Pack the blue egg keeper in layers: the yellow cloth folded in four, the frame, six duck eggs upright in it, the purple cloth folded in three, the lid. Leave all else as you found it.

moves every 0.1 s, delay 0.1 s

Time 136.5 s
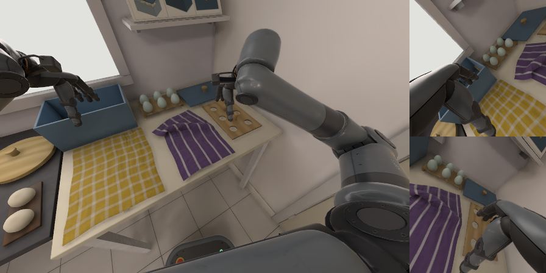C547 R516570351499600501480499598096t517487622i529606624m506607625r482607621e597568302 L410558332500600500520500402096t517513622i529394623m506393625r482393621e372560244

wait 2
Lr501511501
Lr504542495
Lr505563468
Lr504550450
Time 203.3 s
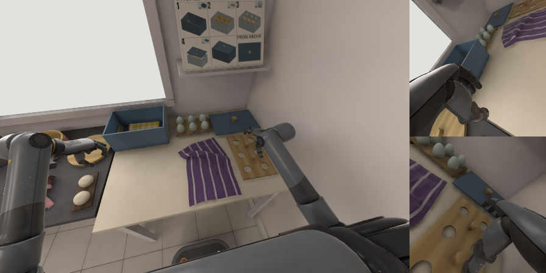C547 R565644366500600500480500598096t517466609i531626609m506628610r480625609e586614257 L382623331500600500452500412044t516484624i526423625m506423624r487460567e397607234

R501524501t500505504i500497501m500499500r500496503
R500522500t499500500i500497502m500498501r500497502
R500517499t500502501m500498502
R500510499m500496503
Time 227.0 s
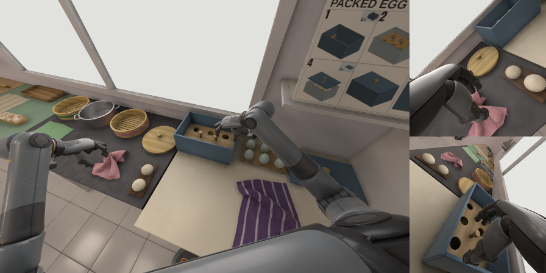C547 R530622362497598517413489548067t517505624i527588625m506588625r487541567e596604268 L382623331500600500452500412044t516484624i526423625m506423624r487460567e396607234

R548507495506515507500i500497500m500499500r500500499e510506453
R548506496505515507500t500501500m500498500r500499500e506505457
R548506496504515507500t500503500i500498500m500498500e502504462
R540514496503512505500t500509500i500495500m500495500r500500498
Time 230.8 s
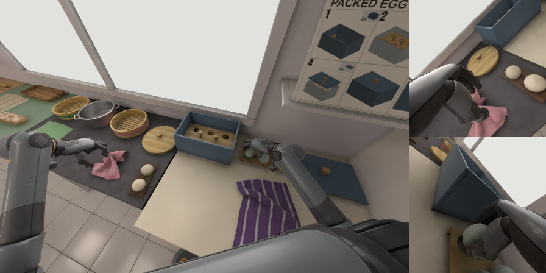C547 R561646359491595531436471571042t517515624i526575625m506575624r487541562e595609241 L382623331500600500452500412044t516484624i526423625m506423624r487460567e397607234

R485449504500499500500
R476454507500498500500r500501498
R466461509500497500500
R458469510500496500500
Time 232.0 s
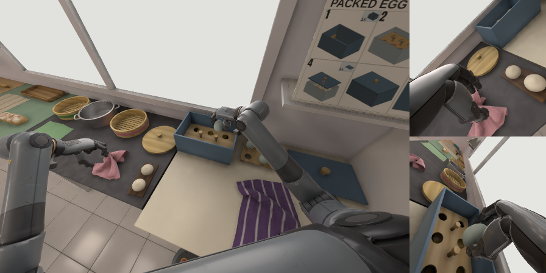C547 R514613376486595529427471561042t517515624i526574625m506574624r486542556e582608279 L382623331500600500452500412044t516484624i526423625m506423624r487460567e397607234

R463511537500496500500
R465513539501495500500
R467514539501496501500
R469515537501496501500
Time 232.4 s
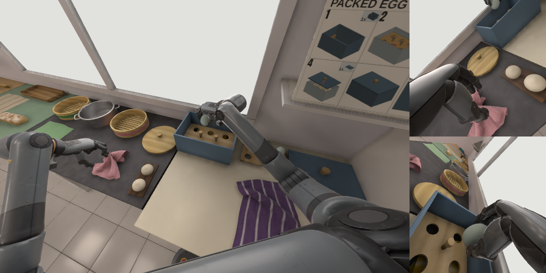C547 R496618394485595527422472556042t517515624i526574625m506574624r486542556e566602297 L382623331500600500452500412044t516484624i526423625m506423624r487460567e397607234

R473517533501496500500
R481519524
R491521513501499501500
R498518504
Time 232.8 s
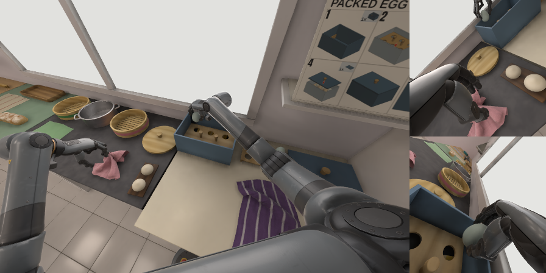C547 R486626406483595526420471552042t517515624i526574625m506574624r486542556e555596305 L382623331500600500452500412044t516484624i526423625m506423624r487460567e397607233

hold
R501502499
hold
R500500500
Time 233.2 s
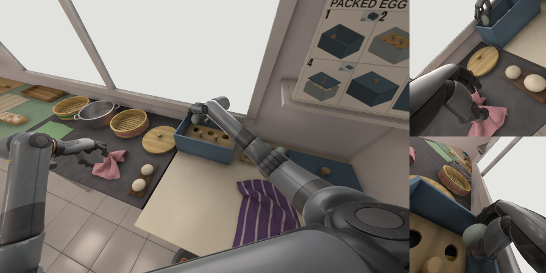C547 R486629407483595527420470552042t517515624i526574625m506574624r486542556e555597304 L382623331500600500452500412044t516484624i526423625m506423624r487460567e397607234

R501504500
R502512499
R502521498
R501528498
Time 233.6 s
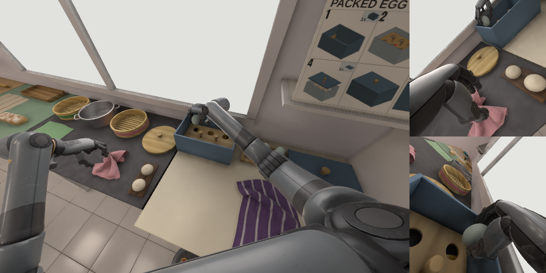C547 R486633407483595527420470552042t517515624i526574625m506574624r486542556e554598304 L382623331500600500452500412044t516484624i526423625m506423624r487460567e397607234

R501527499
R500521500
R500514500
R500511499
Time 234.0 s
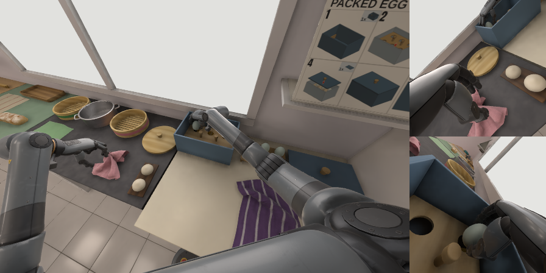C547 R486643406483595527420470552042t517515624i526574625m506574624r486542556e553599303 L382623331500600500452500412044t516484624i526423625m506423624r487460567e397607234

R500508499
R500504500
hold
hold
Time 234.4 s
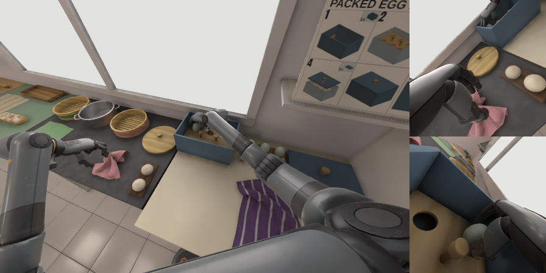C547 R486646407483595528420470552042t517515624i526574625m506574624r486542556e552599303 L382623331500600500452500412044t516484624i526423625m506423624r487460567e397607234

Rt502511499i500495499m500495499
R500501500t501504500i500498500m500499500
R500500500t500499500i500501500m500501500
R500498500i500502500m500502500
R500495500t500499500i500502500m500502500
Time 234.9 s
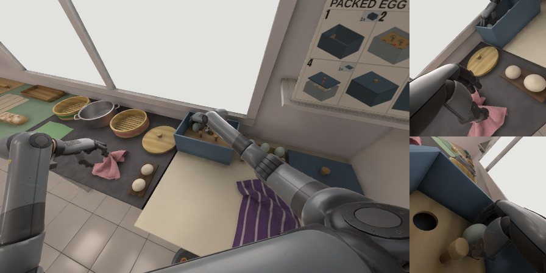C547 R486646406483595527420470552045t517513624i526575625m506575624r486542556e552599302 L382623331500600500452500412044t516484624i526423625m506423624r487460567e397607234

R500490500t500498500i500503500m500503500
R500484500t500495500i501507500m500506500r500499502
R501478500t500494500i501508500m500507500r500499505
R504470498500501500500t500498500m500506500r500499505
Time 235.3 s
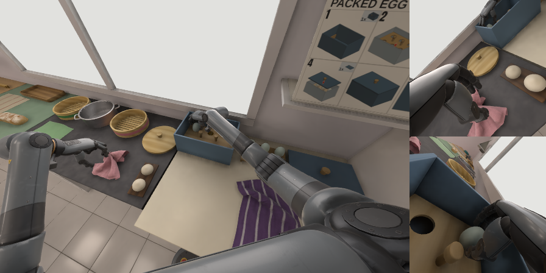C547 R486641406483595527420470552054t517510624i527580625m506580624r487542557e554598303 L382623331500600500452500412044t516484624i526423625m506423624r487460567e397607234

R508464495501502499500r500499506
R519466487502504499500r500499505
R529473479502505499500r500499504
R537482473503507498500r500500503
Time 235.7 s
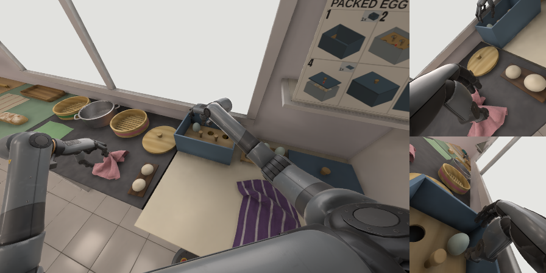C547 R490628404485594529421470554059t517509624i527584625m506584624r487540564e560600301 L382623331500600500452500412044t516484624i526423625m506423624r487460567e397607234

R541489471503508498500
R543494470503508498500e529518463
R543494471503508498500
R544496472502508497500
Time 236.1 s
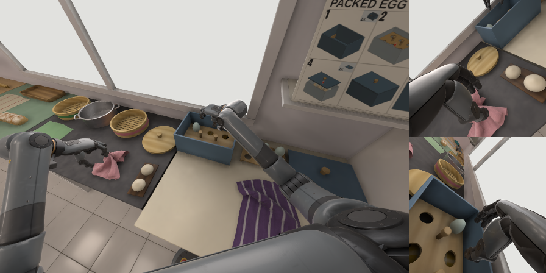C547 R507622392491593535427469561059t517509624i527584625m506584624r487540567e573607287 L382623331500600500452500412044t516484624i526423625m506423624r487460567e396607234

R546497474501508497500
R548500477500508497500
R548503480499508497500
R549506484497508496500
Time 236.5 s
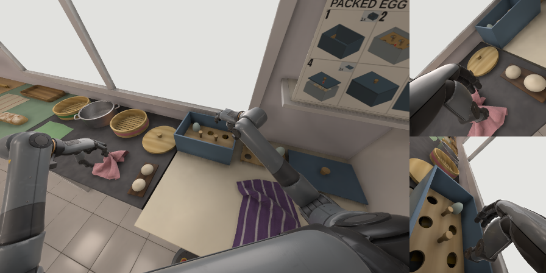C547 R529620379500592538434471569059t517509624i527584625m506584624r487540567e587610269 L382623331500600500452500412044t516484624i526423625m506423624r487460567e397607234

R549508487496508496500
R550510490495509496500
R550512493494509495500
R549513496493508495500e511494491
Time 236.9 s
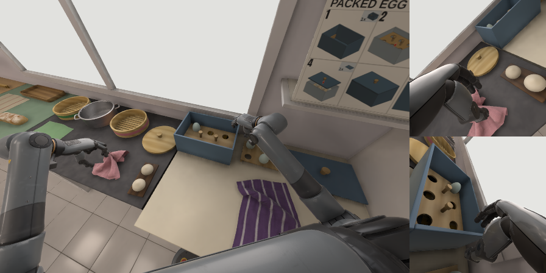C547 R550624374509594532442479578059t517509624i527584625m506584624r487540567e594608261 L382623331500600500452500412044t516484624i526423625m506423624r487460567e397607234

R549514498492507496500
R549516498492508496500
R548515498492508496500
R544516498493507496500
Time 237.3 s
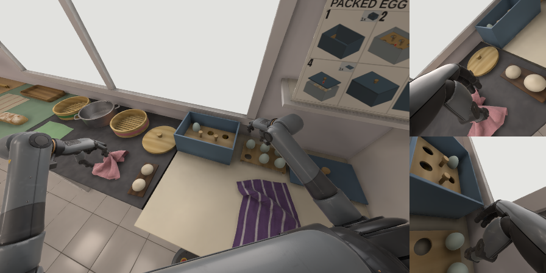C547 R572630372518596520450491586059t517509624i527584625m506584624r487540567e599604258 L382623331500600500452500412044t516484624i526423625m506423624r487460567e397607234

R538515498494506496500
R524517499496504497500
R511518500
R502512500
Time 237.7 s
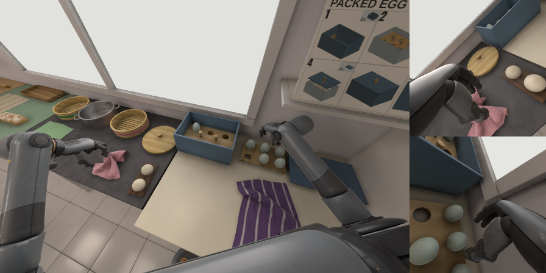C547 R586637371523597511457500590059t517509624i527584625m506584624r487540567e600603258 L382623331500600500452500412044t516484624i526423625m506423624r487460567e396607234

R500504500
hold
hold
R499510500
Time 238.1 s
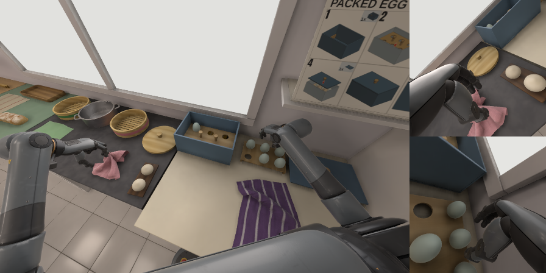C547 R586639371523597511457500590059t517509624i527584625m506584624r487540567e600604258 L382623331500600500452500412044t516484624i526423625m506423624r487460567e397607234

R499521500
R499526499
R500526500
R500523500
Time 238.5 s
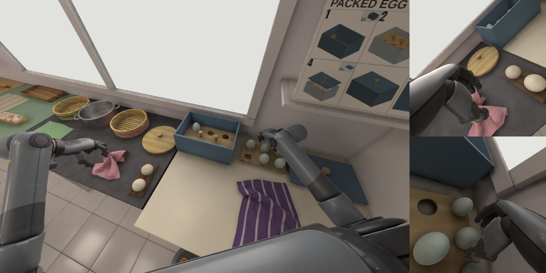C547 R586649371523597511457500590059t517509624i527584625m506584624r487540567e598606257 L382623331500600500452500412044t516484624i526423625m506423624r487460567e397607234

R500517500
R500509500
hold
hold
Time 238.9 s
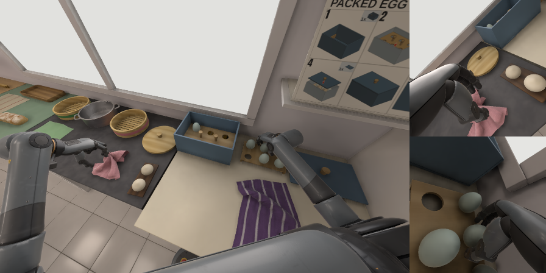C547 R586654371523597511457500590059t517509624i527584625m506584624r487540567e596607257 L382623331500600500452500412044t516484624i526423625m506423624r487460567e397607234

hold
Rt500505500i500495500m500495500
hold
Ri500495500m500495500
Rt500504500i500495500m500495500
Rt500504500i500495500m500495500
